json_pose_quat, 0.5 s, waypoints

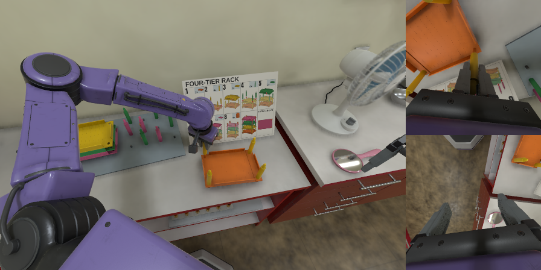R 400 -234 372, 0 0 -100, 56 83 0, 94. L 490 211 121, 17 -1 -99, 5 100 0, 17. Base. Head 27 51. Camera 118 34 691, 56 28 -78, 45 -89 0
{"right": {"position": [0.400, -0.234, 0.372], "rotation": [0.001, -0.295, -0.956, -0.001], "gripper": 0.094}, "left": {"position": [0.490, 0.211, 0.121], "rotation": [0.086, 0.027, 0.996, -0.004], "gripper": 0.017}, "base": [0.000, 0.000, 0.000], "head": [0.465, 0.891]}

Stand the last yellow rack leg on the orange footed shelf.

{"right": {"position": [0.401, -0.234, 0.372]}, "left": {"position": [0.491, 0.210, 0.084], "rotation": [0.088, 0.027, 0.996, 0.000], "gripper": 0.000}}
